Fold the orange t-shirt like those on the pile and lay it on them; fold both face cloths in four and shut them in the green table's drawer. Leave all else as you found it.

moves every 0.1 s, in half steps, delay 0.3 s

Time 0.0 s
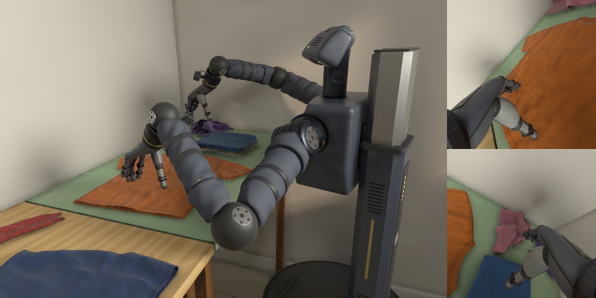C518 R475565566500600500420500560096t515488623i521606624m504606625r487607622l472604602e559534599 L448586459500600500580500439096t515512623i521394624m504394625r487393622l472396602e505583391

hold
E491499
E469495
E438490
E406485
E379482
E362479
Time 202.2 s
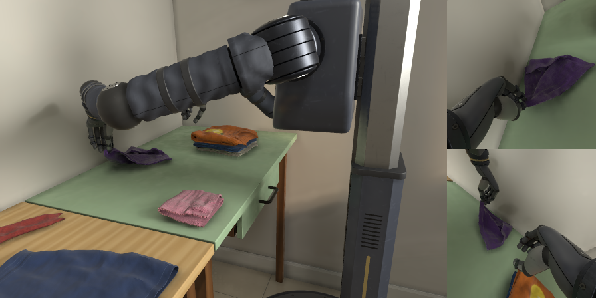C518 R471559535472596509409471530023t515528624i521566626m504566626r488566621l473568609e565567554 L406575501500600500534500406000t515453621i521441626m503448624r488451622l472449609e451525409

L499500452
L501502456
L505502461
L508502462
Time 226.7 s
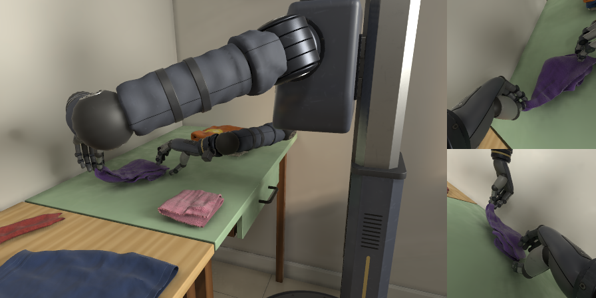C518 R453590495438577517426436520036t515521624i521572625m504572625r487573622l473575609e556574541 L410578469500600500541500409000t515452621i523441627m503447625r488451622l472450609e455524376

R491496504
R491498504
hold
hold
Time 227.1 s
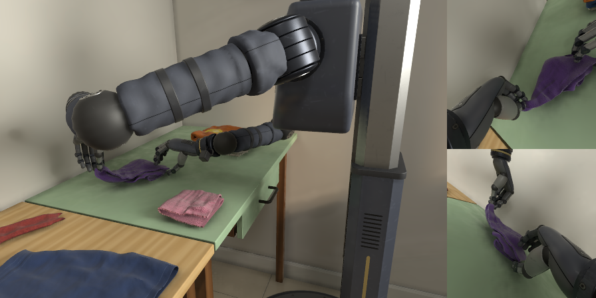C518 R451590495438577517426436520036t515521624i521572625m504572625r487573622l473575609e554573541 L410579469500600500541500409000t515452621i523441627m503447625r488451622l472450609e455524376

hold
Rt500502500i500498500m500498500r500498500l500498500
R500502500t500506500i500495500m500495500r500495500l500495500
Ri500495500m500495500r500495500l500495500
R500502500t500505500i500494500m500495500r500495500l500495500
R500502500t500504500i500494500m500495500r500495500l500495500
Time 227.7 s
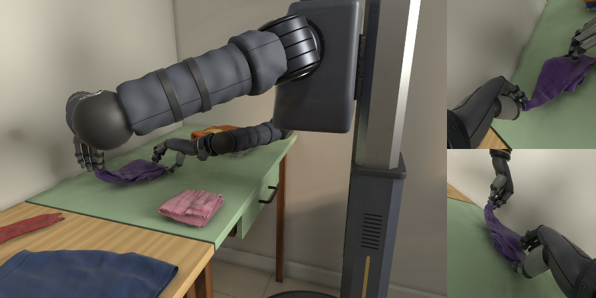C518 R449589495438577517426436520035t515522624i521572625m504572625r487572622l473574609e554573541 L410578469500600500541500409000t515452621i523441627m503447625r488451622l472450609e455524376

R500502500t500504500i500494500m500495500r500495500l500495500
R498502501t500504500i500494500m500495500r500495500l500495500
R498502501t500504500i500494500m500495500r500495500l500495500
R500502500t499505500i500494500m500495500r500495500l500495500
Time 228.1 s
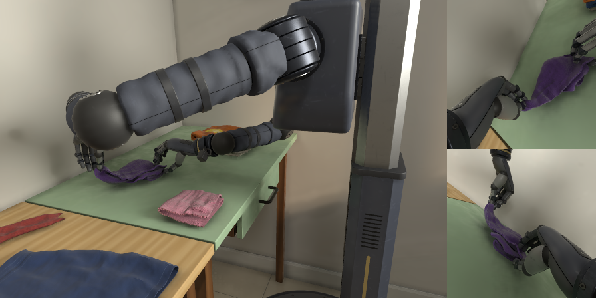C518 R449590495438577517426436520022t515528624i521565626m504565625r487566622l472568609e554573541 L410578469500600500541500409000t515452621i523441627m503447625r488451622l472450609e455524376

R500502500t499505500i500494500m500495500r500494500l500495500
R500502500t500505500i500494500m500495500r500494500l500495500
R500502500t500505500i500493499m500495500r500494500l500495500
Rt500506500i500492499m500494500r500494500l500495500
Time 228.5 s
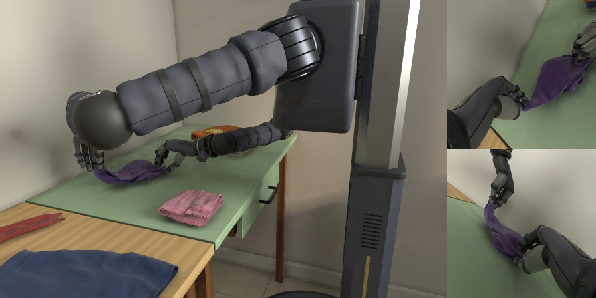C518 R449590496438577517426436521011t515533625i521557626m504559625r487560622l472562609e554573541 L410578469500600500541500409000t515452621i523441627m503447625r488451622l472450609e455524376

Rt500507499i500493498m500494499r500494500l500495500
Rt500504499m500493499r500494500l500495500
Rt501513496i499493497m500496498l501495500
Rt503530488i497485494m501492496
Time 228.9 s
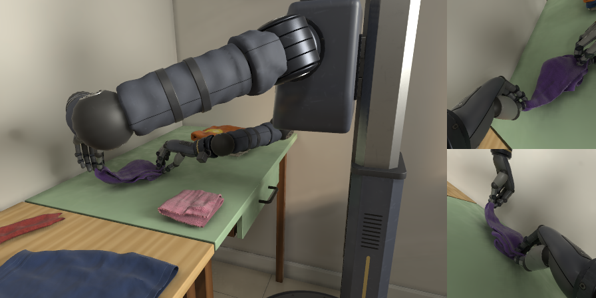C518 R449591496438577517426436520004t515535626i522553626m504554626r487553622l472555609e554573541 L410578469500600500541500409000t515452621i523441627m503447625r488451622l472450609e455524376

Rt505545477i496478489m501489493
Rt507548473i498474487m501487493
hold
hold
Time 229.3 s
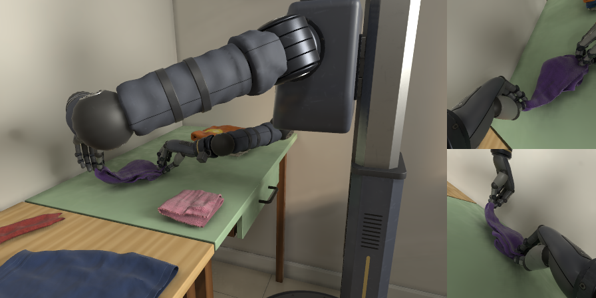C518 R449591495438577517426436520001t514535626i520551626m504551626r487547622l472550609e554573541 L410578469500600500541500409000t515452621i523441627m503447625r488451622l472450609e455524376

Rt507547473i497473486m501487492
R500498500
R500492500498500496500m500486492
R500484500499498492500
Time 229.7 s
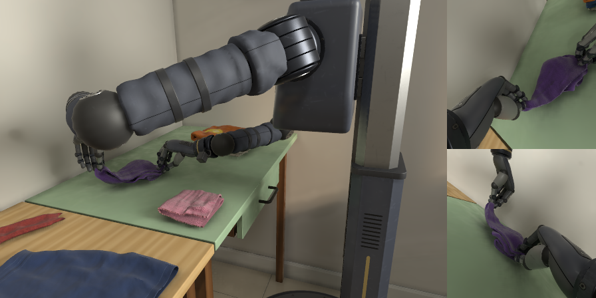C518 R449591496438577517426436520000t515537625i521552626m504552626r487547622l473549609e554573541 L410578469500600500541500409000t515452621i523441627m503447625r488451622l472450609e455524376

R502480499499496492500
R503478501497496493500
R503478501497498493500
R502478499498498490500
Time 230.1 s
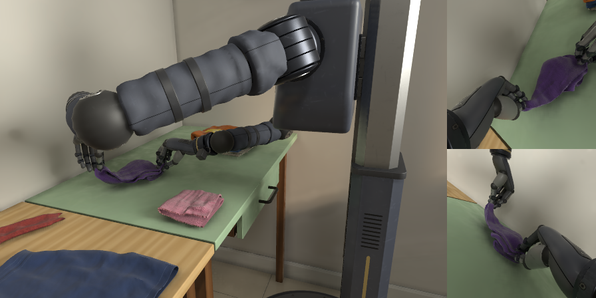C518 R449589495440578516424438520000t515537625i522552626m506552626r487547622l473549609e553572541 L410578469500600500541500409000t515452621i523441627m503447625r488451622l472450609e455524376

R502480499497494488500
R502480499497492488500
R503478501498492486500
R503480501498494486500e479482518
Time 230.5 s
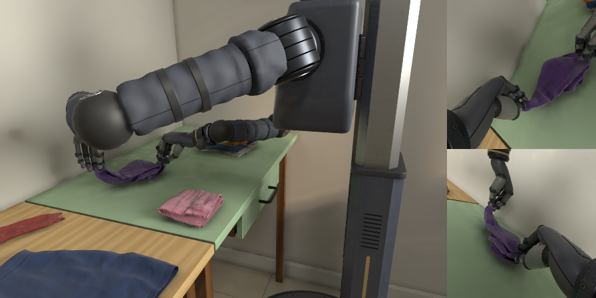C518 R450585495445582514420443520000t515537625i522552626m504552626r487547622l473549609e551571543 L410578469500600500541500409000t515452621i523441627m503447625r488451622l472450609e455524376

R502480499496492486500
R504482498497492488500
R502488499499496492500
hold
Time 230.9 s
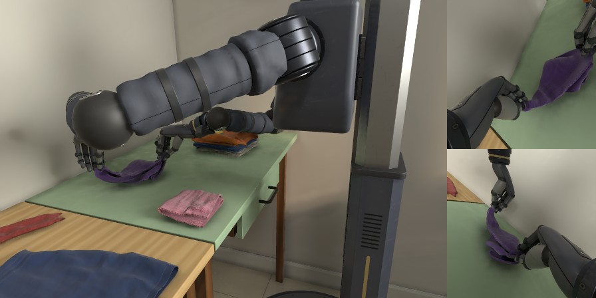C518 R451580495453588509414452516000t515537625i522552626m504552626r487547622l473549609e547568546 L410578469500600500541500409000t515452621i523441627m503447625r488451622l472450609e455524376

R500498500
hold
hold
R503488501500496496500 L504488498
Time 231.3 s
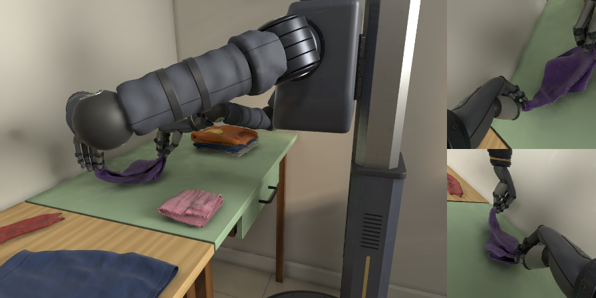C518 R451578495458591507410458514000t515537625i521552626m504551626r487547622l473549609e545566548 L410578469500600500541500409000t515452621i523441627m503447625r488451622l472450609e455524376

R503476503498492490500 L508476499e499484492
R504472505499490487500 L508470499501498502500
R506472504499490487500 L508470499
R504472505500492489500 L508472499
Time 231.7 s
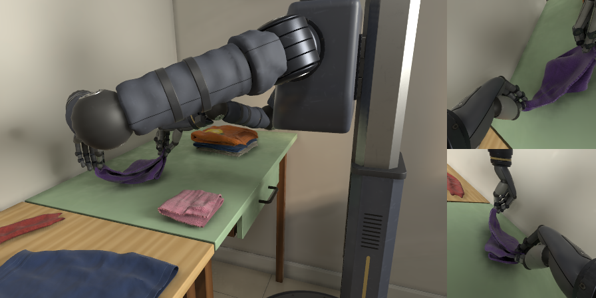C518 R451576495460592506409460512000t515537625i521552626m504551626r487547622l473549609e544565549 L410577468500600500541500409000t515452621i523441627m503447625r488451622l472450609e455524375

R504472505500492489500 L508472499499498498500
R503470503499490487500 L508472499
R504472505499490487500 L508470499500498500500
R504472505499490487500 L508470499
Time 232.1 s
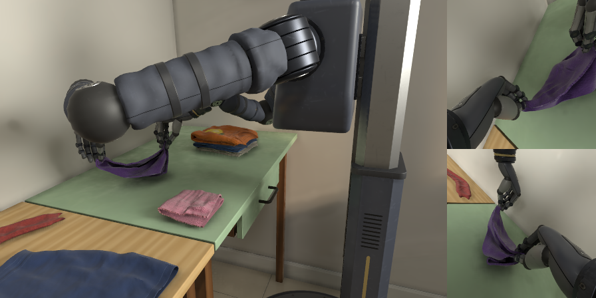C518 R453570496468595503405468506000t515537625i521552626m504551626r487547622l473549609e541561552 L412571468500600500542500409000t515452621i523441627m503447625r488451622l472450609e455521373

R503474503500492489500 L508474499500498500500
R503484501499496494500 L504484500
hold
hold
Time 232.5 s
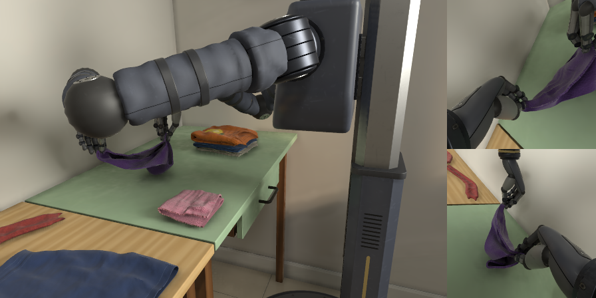C518 R454564497477597500403477499000t515537625i521552626m504551626r487547622l473549609e537556555 L414564468500600500544500410000t515452621i523441627m503447625r488451622l472450609e455518372

hold
hold
hold
hold
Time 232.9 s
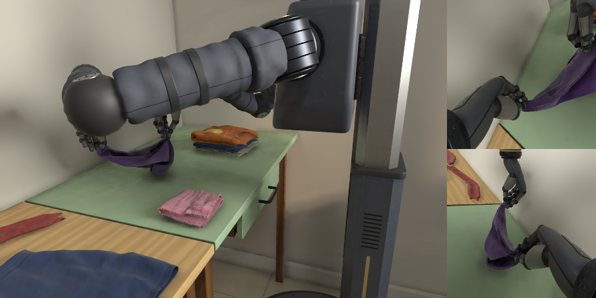C518 R454563497479598499402479498000t515537625i521552626m504551626r487547622l473549609e535554555 L414563468500600500544500410000t515452621i523441627m503447625r488451622l472450609e454517372

hold
hold
hold
R499512498501504506500 L500508500
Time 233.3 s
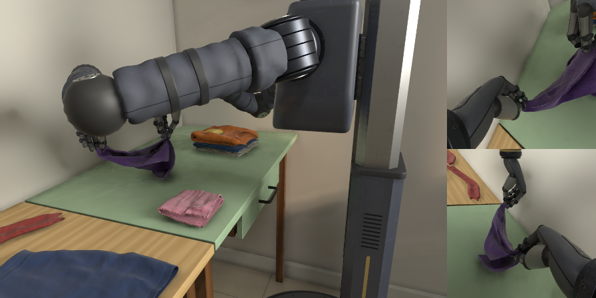C518 R454563497479598499402479498000t515537625i521552626m504551626r487547622l473549609e535554555 L414563468500600500544500410000t515452621i523441627m503447625r488451622l472450609e454517372

R498524496501508513500 L498516501500502500500
R498530496503508516500 L496520502
R497530497503510516500e524522494 L496520502500502500500
R496530495501510517500 L496522502500502500500
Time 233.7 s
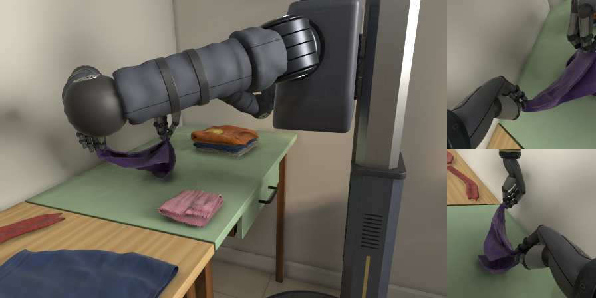C518 R454565496476597500403476500000t515537625i521552626m504551626r487547622l473549609e536555555 L414564468500600500544500410000t515452621i523441627m503447625r488451622l472450609e455518372

R496530495501510517500 L496520502
R494530496501510517500 L496520502500502500500
R494530496501510517500 L498520501
R497530497501510517500 L498520501500502500500
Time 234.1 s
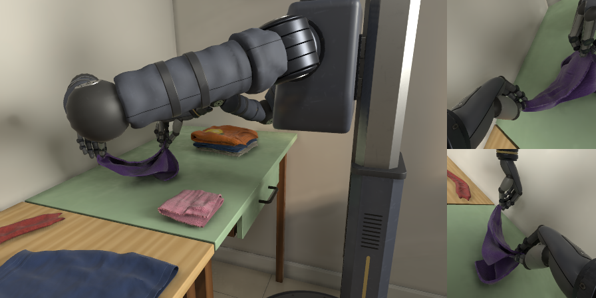C518 R453571496464593503407463507000t515537625i521552626m504551626r487547622l473549609e541560553 L413569468500600500543500410000t515452621i523441627m503447625r488451622l472450609e455520373

R498532496503510516500 L496520502
R500532496503510516500 L497518503e499498503
R503534497502510514500 L496514502e499498503
R506534498504510514500 L496512502
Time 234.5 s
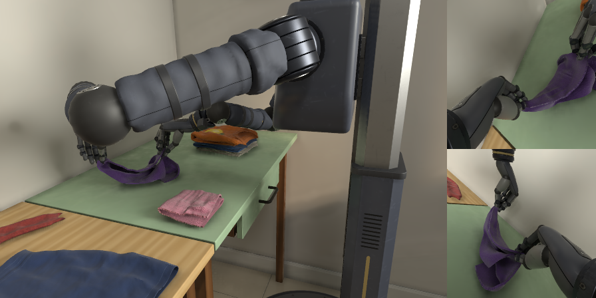C518 R451578495453588507413452513000t515538625i522552626m504551626r487547622l473549609e547566548 L412573469500600500541500409000t515452621i523441627m503447625r488451622l472450609e455522374

R506534499504508516500 L498512501
R504536500504508516500e522516484 L498512501
R504532498502508514500e515514483 L498512501
R503520497501506508500e510508487 L498510501
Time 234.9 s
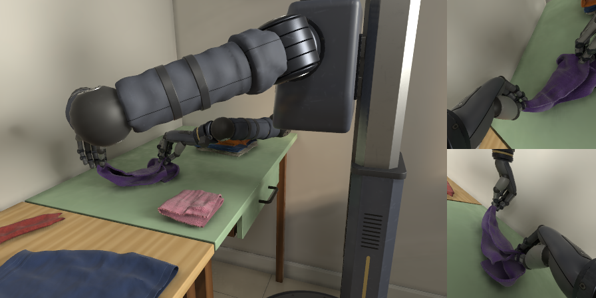C518 R451585495444582513420442518000t515538625i522553626m504552626r487547622l473549609e553571544 L412576469500600500541500409000t515452621i523441627m503447625r488451622l472450609e455522375

hold
L500500500
hold
Rt506545474r500501500
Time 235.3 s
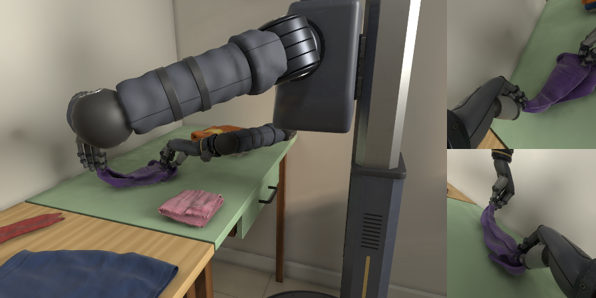C518 R452590495438576518427435520000t515538625i522553626m504552626r487547622l473549609e556574540 L411579469500600500541500409000t515452621i523441627m503447625r488451622l472450609e455523376

R498502501t504534483i498481491m500493495r500505500l499505501
Rt501509495i499499497m500505498r500510500l498509501
R496502502t500491499i500511499m500512499r499521502l499515500
R497500503t501487500i501515500m500513500r500516501l501516499
R497498503500500500500t501485500i501512499m500512500r500510499l502507499
R496498502t501487500i500506499m500505500l501506500
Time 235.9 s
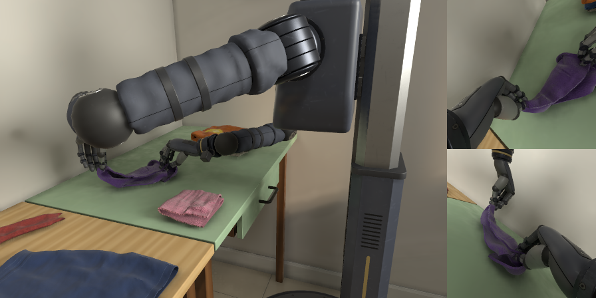C518 R452590494438576518427435520001t514539625i520555627m504554626r487551622l472553610e556574540 L411579469500600500541500409000t515452621i523441627m503447625r488451622l472450609e455523376

Rt501489500i500500499m500501500
R498500501i500498500
R498500501t500503501i500499500r500497500l500498500
Rt501516497i499494498m500497498
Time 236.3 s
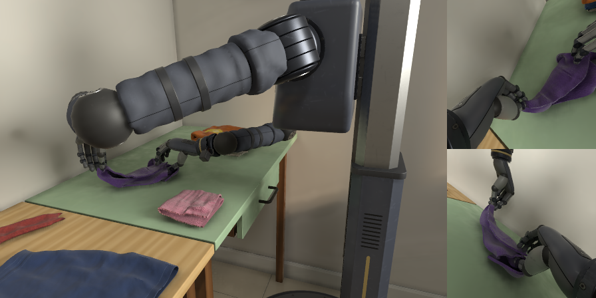C518 R451589495438576518427435520023t515530623i521568625m504568625r487567622l473566609e556574540 L411579469500600500541500409000t515452621i523441627m503447625r488451622l472450609e455523376

R504500498t502528491i499488496m500494497
R508500499t503526490i499488496m500493497
R512500497t501512496i500494499m500496500r500499500l500498500
R512500497t500504500i500496500m500499501r500498500
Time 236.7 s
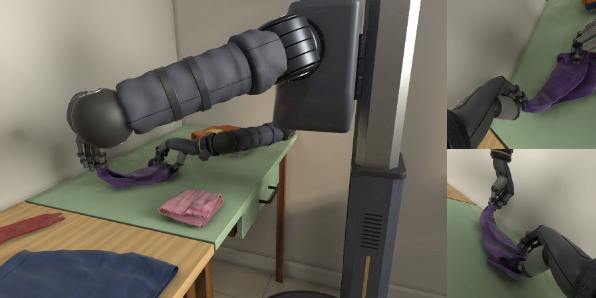C518 R451589495438576518426435521020t515532623i521566624m504567625r487565621l473567609e555574540 L411579469500600500541500409000t515452621i523441627m503447625r488451622l472450609e455523376

R512498497t500499501i500498500r500497500l500497500
R512498497t500498501i500498500r500496500l500497500
R507500497t499496501i500499500m500499500l500497500
Rt499495502i500500501
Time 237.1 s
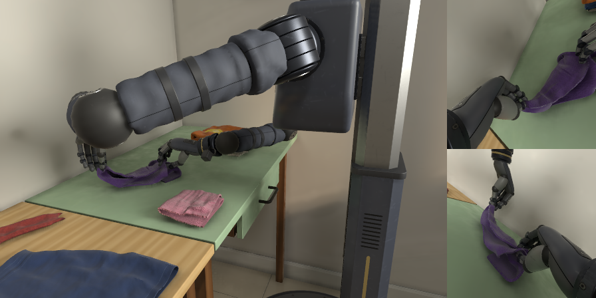C518 R453589494438576518426435521003t516544620i520562624m504562624r487563621l473565609e557574540 L411579469500600500541500409000t515452621i523441627m503447625r488451622l472450609e455523376

Rt499495502m500500501
Rt499495502i500501501
Rt500497501r500499500l500499500
hold
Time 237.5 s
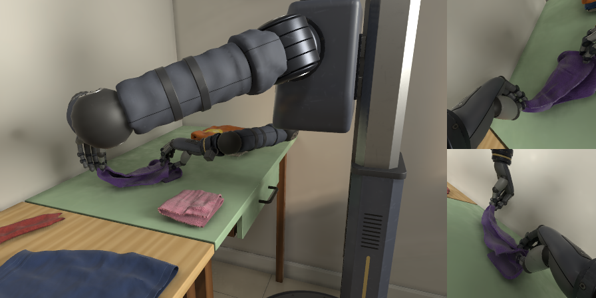C518 R454589494438576518426435520007t516540622i520562624m504562624r487559621l472561609e558574540 L411579469500600500541500409000t515452621i523441627m503447625r488451622l472450609e455523376

Rl500499500
Rt500498501
R500498500t500494501i501503500m500503500r500504501l500504500
R502496499t500489501i501507500m500507500r500511500l500509500
R502494499t500487501i500509500m500510500r500513500l500509500
R503494501t500488500r500510500l500510500
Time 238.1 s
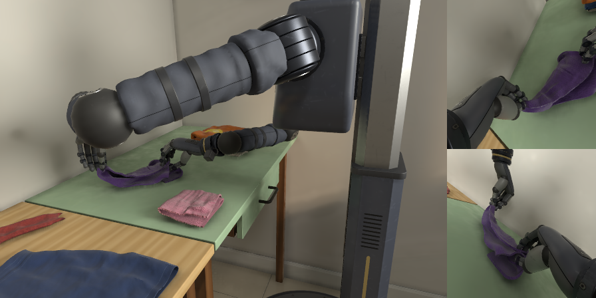C518 R454589494438576518426435520012t515536623i520563625m504562625r487558621l472560609e558574540 L411579469500600500541500409000t515452621i523441627m503447625r488451622l472450609e455523376

R503494501t500490500l500507500
R504496498t499492500i500501500r500502500
R506498498t499494500
R510498498t499495500
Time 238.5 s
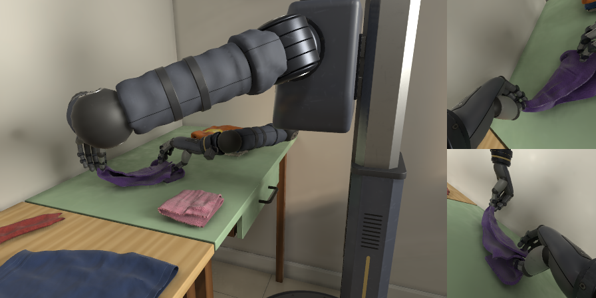C518 R455588494438576518426435520031t515525624i521571625m504571625r487571622l472570609e558574540 L411579469500600500541500409000t515452621i523441627m503447625r488451622l472450609e455523376

R512498497
R514498496
R512498497t500498501
R512498497t500499501
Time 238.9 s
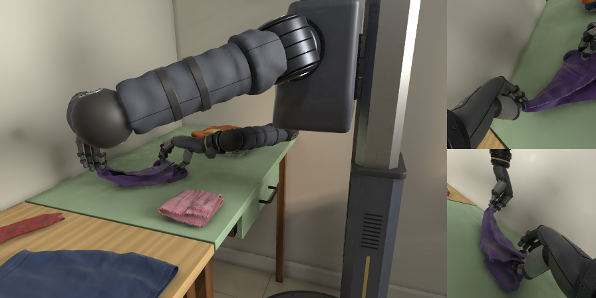C518 R456587494438576518426436521038t515520624i521572625m504573625r487573622l472574609e559574540 L411579469500600500541500409000t515452621i523441627m503447625r488451622l472450609e455523376

R516496496t500500501e504500505
R519492494t500501500
R520490496
R517494495t500502500
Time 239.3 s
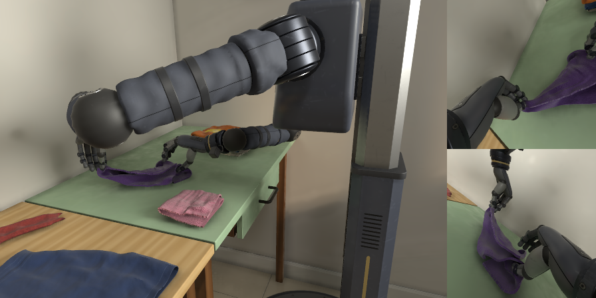C518 R458586493438576518426435521039t515518624i521572625m504573625r487573622l472574609e560575540 L411579469500600500541500409000t515452621i523441627m503447625r488451622l472450609e455523376

R509496496
hold
Rt500501500
hold
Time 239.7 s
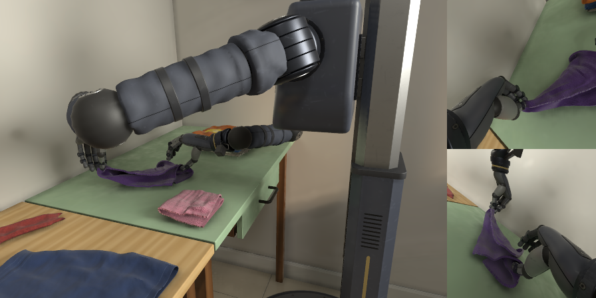C518 R463585492438576518426436520038t515520625i521572625m504573625r487573622l472574609e562575541 L411579469500600500541500409000t515452621i523441627m503447625r488451622l472450609e455523376

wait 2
R498494486495502487500t500503499i500499500r500495500l500495500
R495486472491504473500t500509498i500496499m500498499
R491482465490504467500t500504499i500498499m500499500
R493484462490504467500t501508499i500495499m500498500r500498500l500498500
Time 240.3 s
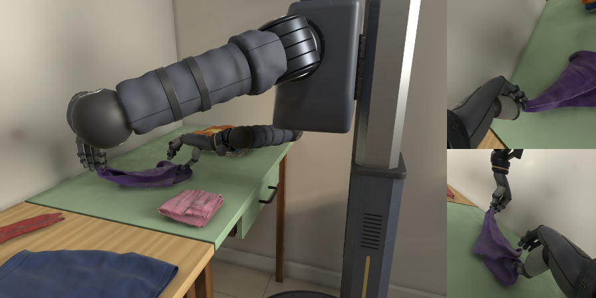C518 R463585492438576518426436520036t515521625i521572625m504573625r487573622l472574609e562575541 L411579469500600500541500409000t515452621i523441627m503447625r488451622l472450609e455523375

R493484464491504469500t501512497i500493499m500497500e443500448
R492486466491504469500t500496501i500501501m500499500r500503500l500503500e444496450
R488496471489504470500e451494451
R483508475490504472500
